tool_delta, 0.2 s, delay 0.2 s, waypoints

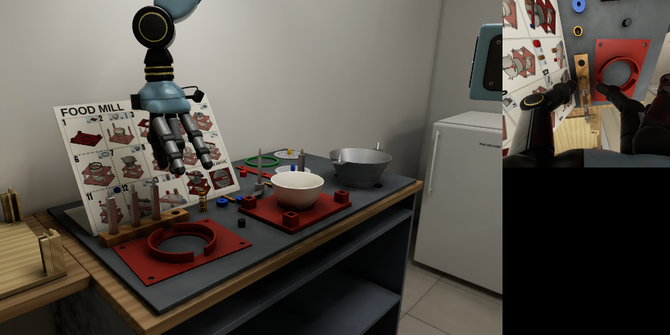R -184 232 803, 4 100 -5, 59 -6 -81, 32, tips 0 -29 176, 30 124 157, 0 26 178, -30 124 157. Base. Camera 393, 0 29 96, 100 0 0

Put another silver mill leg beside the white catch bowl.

R465496508501500485501t500500500i500500500m500501500r500500500 B500500500
